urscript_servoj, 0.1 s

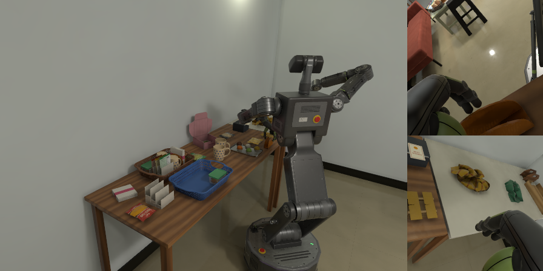R joints -20 127 21 129 78 -46 68, 433 -270 315, 0 0 -100, 100 0 0, 96, tips 15 -12 123, 21 106 124, 4 106 125, -13 107 122, -28 104 102. L joints 61 6 -72 56 95 -83 -89, 455 -37 63, 1 0 -100, 67 74 0, 50, tips 15 -15 124, 24 -80 125, 6 -79 125, -10 -40 66, -21 -39 59. Torso joints 464. Base. Camera -1347 864 830, 91 -19 -36, -19 -98 2
servoj([-0.3551, 2.2171, 0.3612, 2.2457, 1.3691, -0.7963, 1.1948]) # right
rq_move(0) # right
set_thumb([0.015, -0.012, 0.123]) # right
set_index([0.021, 0.106, 0.124]) # right
set_middle([0.004, 0.106, 0.125]) # right
set_ring([-0.013, 0.107, 0.122]) # right
set_little([-0.028, 0.104, 0.102]) # right
servoj([1.0685, 0.1058, -1.2599, 0.9823, 1.6652, -1.4474, -1.5605]) # left
rq_move(123) # left
set_thumb([0.015, -0.015, 0.124]) # left
set_index([0.024, -0.080, 0.125]) # left
set_middle([0.006, -0.079, 0.125]) # left
set_ring([-0.010, -0.040, 0.066]) # left
set_little([-0.021, -0.039, 0.059]) # left
set_torso([0.464])
set_base([0.000, 0.000, 0.0000])

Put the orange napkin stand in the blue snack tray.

servoj([1.0687, 0.1065, -1.2596, 0.9848, 1.6649, -1.4469, -1.5595]) # left
rq_move(125) # left
set_thumb([0.015, -0.018, 0.124]) # left
set_index([0.024, -0.077, 0.125]) # left
set_middle([0.006, -0.077, 0.125]) # left
set_ring([-0.010, -0.040, 0.067]) # left
